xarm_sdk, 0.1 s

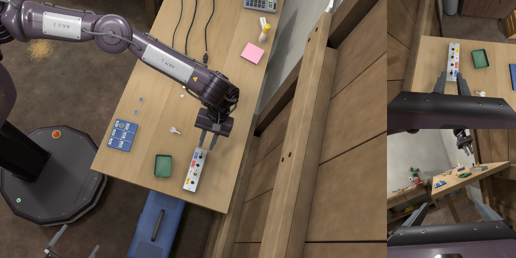R 419 -196 27, 16 98 -10, 95 -18 -25, 110. L 682 216 124, 3 -50 -87, -100 -6 0, 24. Camera 673 -115 1129, -5 34 -94, 93 36 8
right.set_servo_cartesian([419.1, -196.2, 26.6, -110.7, -74.2, 11.0])
right.set_gripper_position(850)
left.set_servo_cartesian([682.4, 216.5, 124.1, 179.7, -30.0, -86.5])
left.set_gripper_position(184)

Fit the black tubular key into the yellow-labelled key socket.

right.set_servo_cartesian([419.1, -196.9, 6.8, -110.9, -74.3, 11.2])
left.set_servo_cartesian([682.1, 217.0, 104.4, 179.7, -30.0, -86.5])
